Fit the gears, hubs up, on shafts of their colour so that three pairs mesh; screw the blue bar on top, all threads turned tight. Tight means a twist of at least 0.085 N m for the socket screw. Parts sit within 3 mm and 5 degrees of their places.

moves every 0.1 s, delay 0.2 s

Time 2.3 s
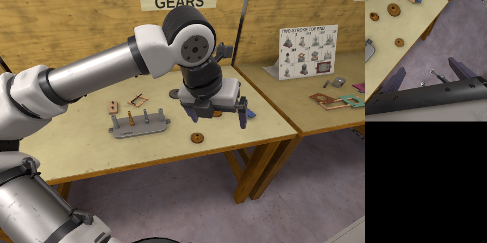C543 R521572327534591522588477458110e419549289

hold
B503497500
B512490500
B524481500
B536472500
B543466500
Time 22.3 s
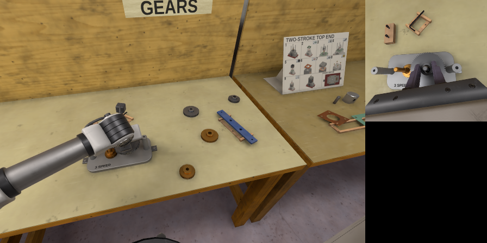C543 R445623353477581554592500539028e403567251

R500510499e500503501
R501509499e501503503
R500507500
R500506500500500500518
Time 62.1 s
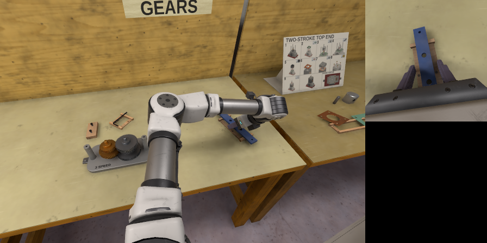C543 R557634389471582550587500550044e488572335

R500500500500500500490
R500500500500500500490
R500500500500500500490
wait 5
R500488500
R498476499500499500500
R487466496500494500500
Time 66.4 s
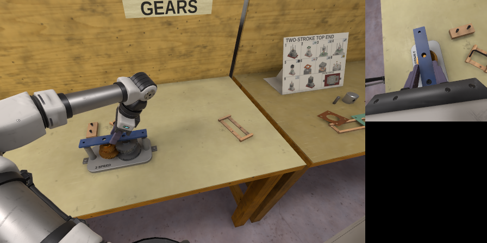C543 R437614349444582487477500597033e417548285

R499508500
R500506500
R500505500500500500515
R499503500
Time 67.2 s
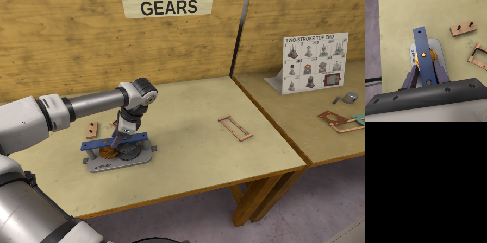C543 R437617349444582487477500597048e417550286

R501500500
hold
hold
hold
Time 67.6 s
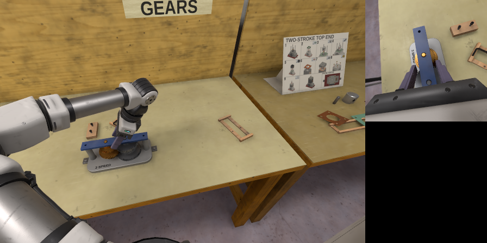C543 R437618349444582487477500597048e417550286

R500491500501499499500
R498483502502497498500
R490480507505494495500
R481484513508491492500
R473491518509489490500
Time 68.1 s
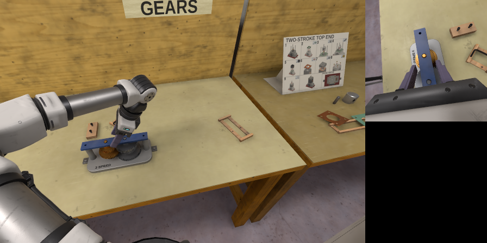C543 R436613350446583487474498597048e417548284

R470498521509488489500
R469504522508487489500
R468506522508487489476
R469508522508487490500
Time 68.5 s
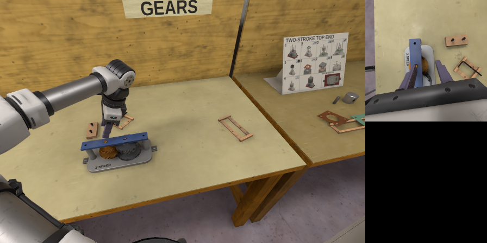C543 R425610357460591490458492590048e413552280

R469509522508487490500
R470511522507487489500
R470513521506486489500
R472516520505487489500
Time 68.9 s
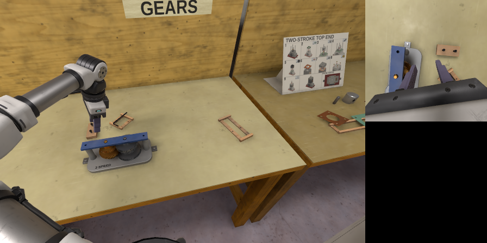C543 R412614366476597494440490580044e412560281

R475518517504488490500
R482519513504489491500
R488520509503491493500
R494517505502493495500
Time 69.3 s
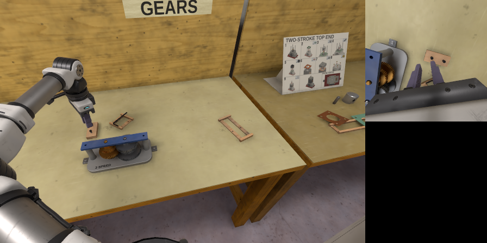C543 R401620373493600498426496567024e412567285

R498513503501496497500
R500507501
hold
hold
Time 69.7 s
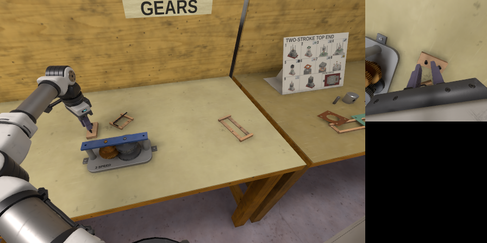C543 R399627375500600500420500560024e413571287

hold
hold
R501506501
R502512501
R502514501
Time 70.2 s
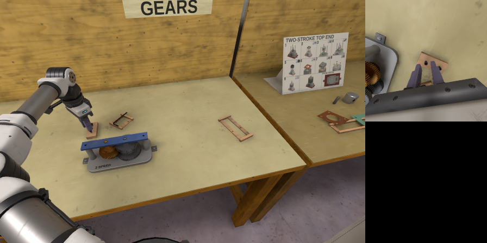C543 R399627376500600500420500560024e412572287

R501511501
R500506500
R500503500
hold
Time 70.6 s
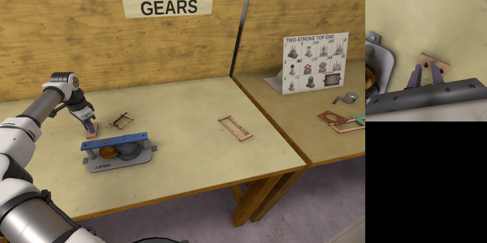C543 R400632376500600500420500560024e412574287

R500500500500500500476
hold
hold
hold
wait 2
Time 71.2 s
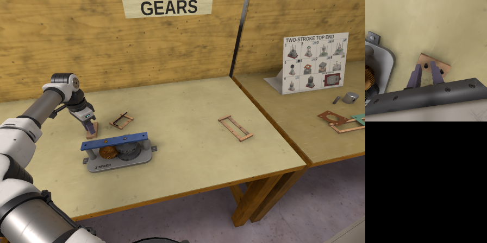C543 R400632376500600500420500560016e412574287

hold
hold
R500489500
R501477499
R504464491500498500500
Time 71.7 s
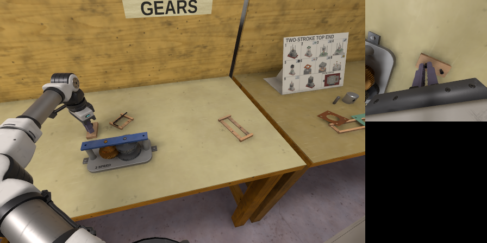C543 R400632376500600500420500560008e412573287

R508460481500497500500e493482482
R514462469500497499500e488485467
R518469459500497499500
R520476454500497499500
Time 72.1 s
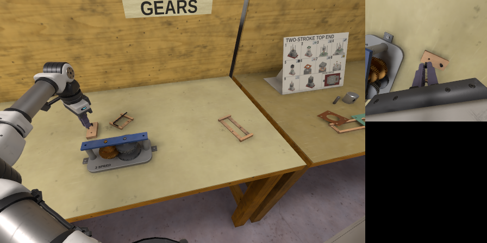C543 R402617371499600500419499558008e410566279

R520481453499497499500
R518486458499498499500
R515491465499498500500
R511499476
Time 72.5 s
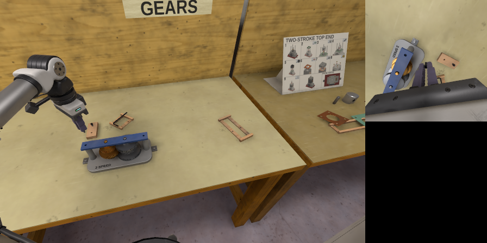C543 R410608352500600500416499555008e405562262

R506505486
R503506494500500499500
hold
hold
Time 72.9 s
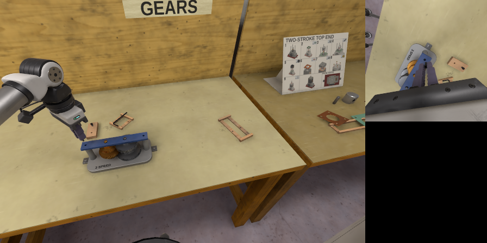C543 R414608344499600500416500554008e404561255

hold
R500505500500497500500
R500509500500495500500
R500509500500494500500
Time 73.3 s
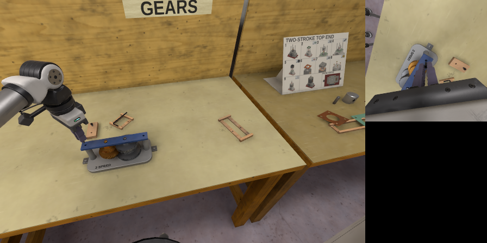C543 R414609343500600500415500553008e404562255

R500507500500494500500
R500507500500494500500
R500508500500494500500
R500507500500494500500
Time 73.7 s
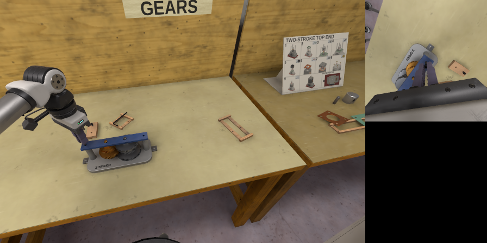C543 R414612343500600500411500545008e404563255

R500506500500495500500
R500505500500497500500
R501504500
hold
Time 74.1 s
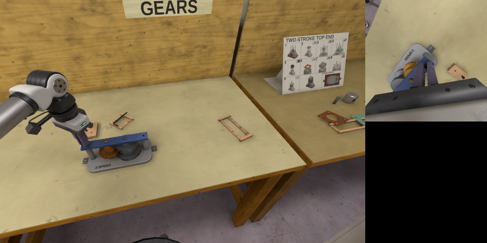C543 R414615344500600500408500539008e404564254

hold
R500501499500523500500
R500501499500547500500e499509501
R500501499500559500500
R500501500500560500500
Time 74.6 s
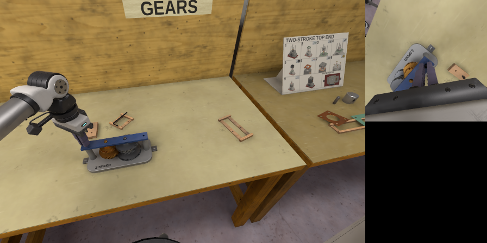C543 R414615344500600500417500556008e404565254

R500501500499560501500
R500501500500560501500
R500501500500560500500e499509501
R500501500500559500500
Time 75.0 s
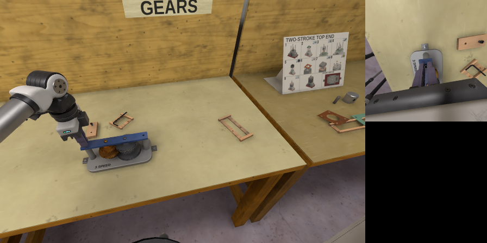C543 R414614344500600500486500599008e403567255

R500501500500559500500
R500501500500560500500
R500501500500560501500
R500501500500560501500
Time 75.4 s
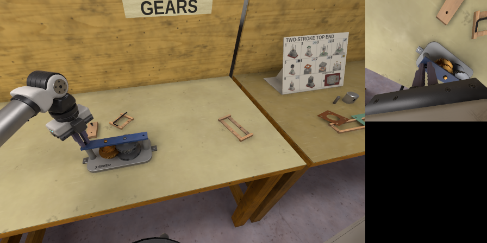C543 R414614344500600500564500577008e403570255

R500501500500560500500
R500501500500560500500e500496499
R500501500500559501500
R500501500500559501500
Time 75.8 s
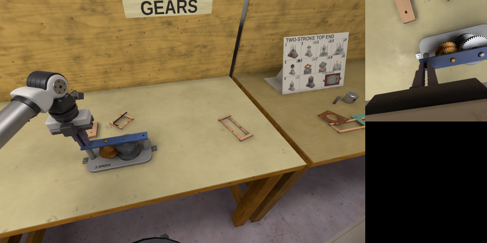C543 R414615343500600500600500503008e403571255

R500501500500559501500
R501501500499559501500
R501501500499559501500
R501501500500559500500
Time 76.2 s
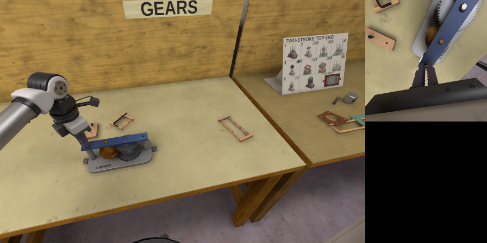C543 R414615343500600500569500428008e403572255

R501501500500559500500
R501501500500560500500e500497498
R501501500499560500500e501490499
R501501500499559500500
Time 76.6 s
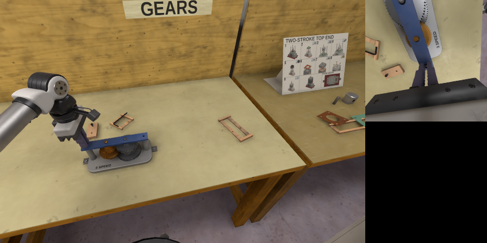C543 R414615344500600500493500400008e403572255

R500501500500559500500
R501501499500559501500
R501501499500559501500
R501501500499556500510
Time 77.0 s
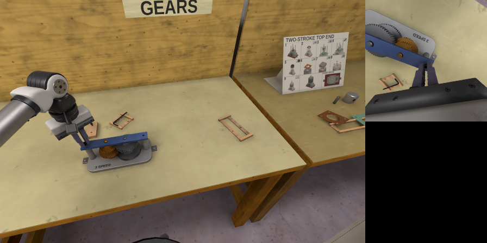C543 R414615344500600500421500439008e403571255

R500501500499540500507
R500501500500521500500
hold
hold
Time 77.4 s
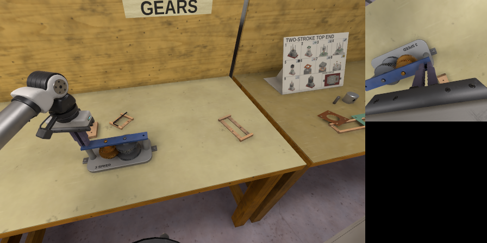C543 R414615344500600500400500500012e403572255

R500499499
hold
hold
hold
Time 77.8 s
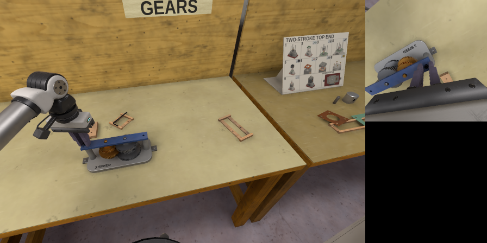C543 R414615343500600500400500503015e403572255

R500500501500477500500
R500500501500454500500
R500500500500442500500
R500500500500441500500
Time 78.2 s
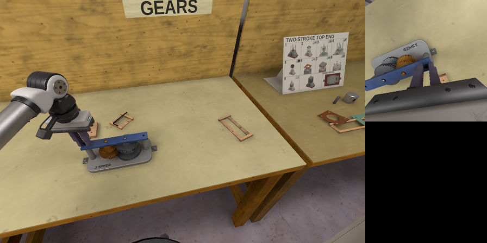C543 R414615344500600500404500473015e403571255

R500500500500441500500
R500500500500441499500
R500500500500441499500e500498499
R500500500500440500500
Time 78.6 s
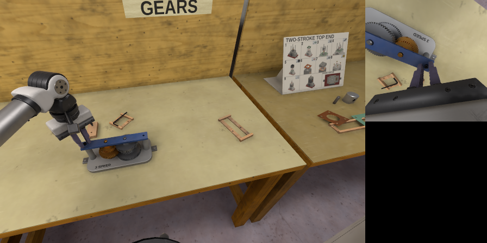C543 R414615343500600500455500410015e403568255

R500500500500440500500
R500500500500441500500
R500499500501441500500
R500500500501441500500
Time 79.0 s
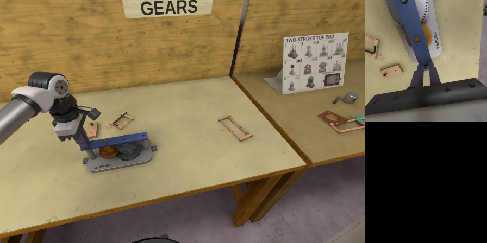C543 R414615343500600500537500407015e404566255

R500500500500441500500
R500500500500441499500
R500500500500441499500
R500500499500441500500
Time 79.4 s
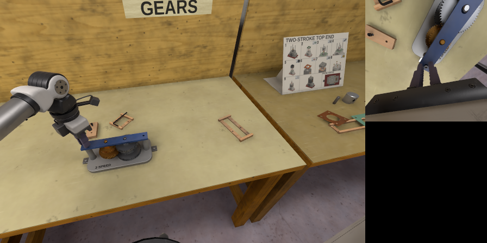C543 R414615344500600500594500465015e404563255

R500499500500441500500
R500500500501441500500
R499500500501440500500
R500500500500441500500
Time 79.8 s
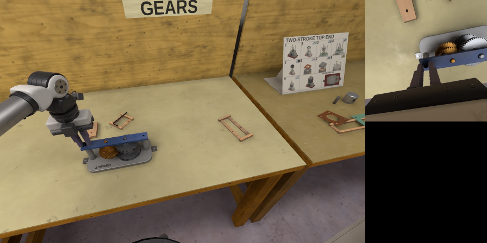C543 R414615343500600500589500546015e405558254

R500499501500441500500e503490502
R500500500500441500500
R500500500500441500500
R500500500500441499500
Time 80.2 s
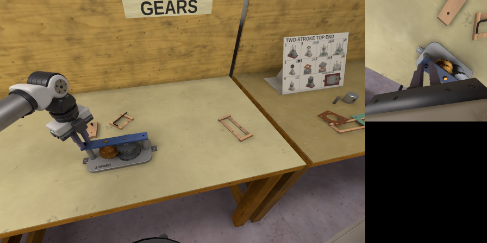C543 R414615343500600500525500597015e406554254

R500500500500441500500
R500500500501441500500
R500499500500441500500
R500499500500444499485
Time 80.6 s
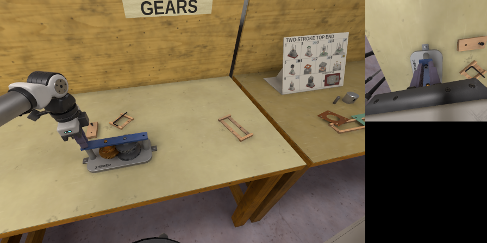C543 R414615344500600500445500583015e408548254

R500500500500462500500e503493501
R500500500500482500500
R500500500500495500500
hold
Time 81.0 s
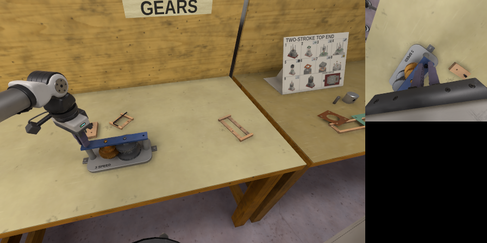C543 R414614344500600500409500542009e410544255

R500500500500500500500
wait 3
R500500500500523500500
R500500500500546500500
R500500500500558500500
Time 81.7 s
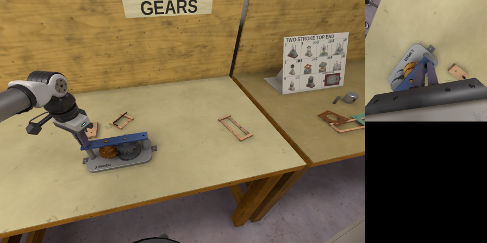C543 R414614344500600500413500550009e409545254

R500500500500558500500
R500500500500558500500
R500500500500558500500
R500501500500559501500
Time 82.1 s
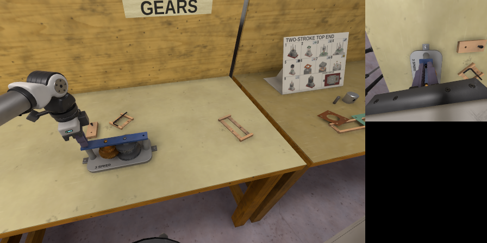C543 R414614343500600500477500597009e407550254

R500501500500559501500
R500500500500559500500
R500500500500558500500
R500500500500558500500e496516500
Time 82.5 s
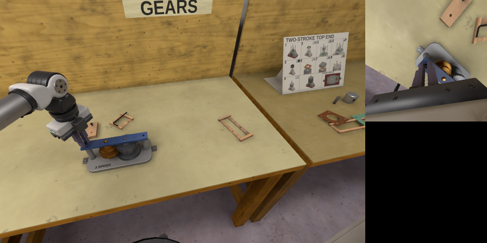C543 R414615344500600500557500582009e406555254

R500501500500559500500
R500501500500559501500
R500501500500558501500
R500501500500558501500
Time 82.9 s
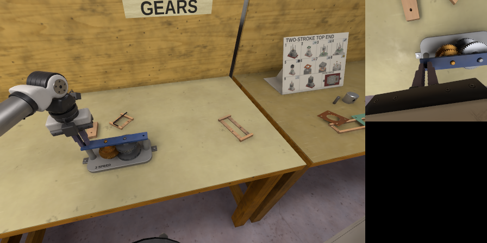C543 R414615344500600500599500514009e404561254

R500500500500559501500
R500501500500559501500
R500501500500559501500
R500501500500558501500
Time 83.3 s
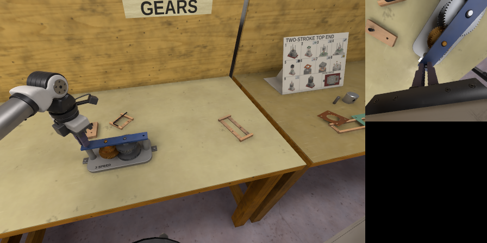C543 R414615344500600500577500437009e404564254

R500501500500558501500
R500501500500559500500
R500500500500559500500
R500500500500558501500
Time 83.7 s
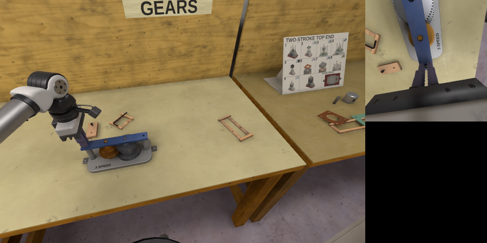C543 R414615344500600500506500400009e403567255

R500501500500558501500
R500501500500559500500e499510501
R500501500499559500500
R500501500499558501500
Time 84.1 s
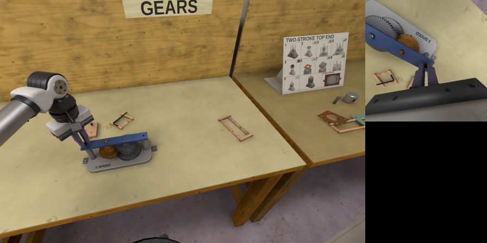C543 R414615344500600500430500428009e403570255

R500500500500555501510
R500500500500537501507
R500500500500518500500
hold
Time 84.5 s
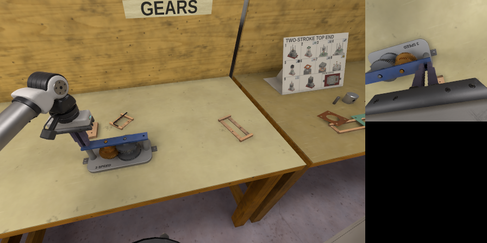C543 R414615343500600500400500492009e403572255

hold
hold
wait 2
R500500500500477500500
R500500500500454500500
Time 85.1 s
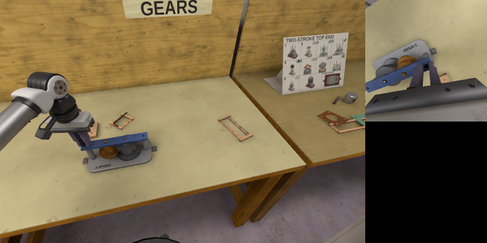C543 R414615343500600500400500496016e403572255

R500500500500442500500
R500500500500442500500
R500500500500441500500
R500500500500441500500e500499499
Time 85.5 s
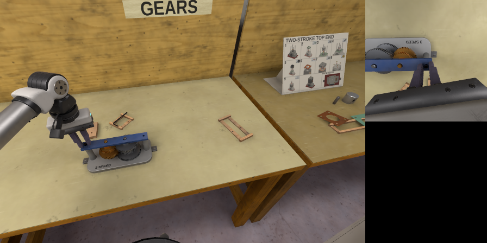C543 R414615343500600500421500439016e403570255

R500500500500441499500
R500500500500442499500
R500500500500442500500
R500500500500441500500
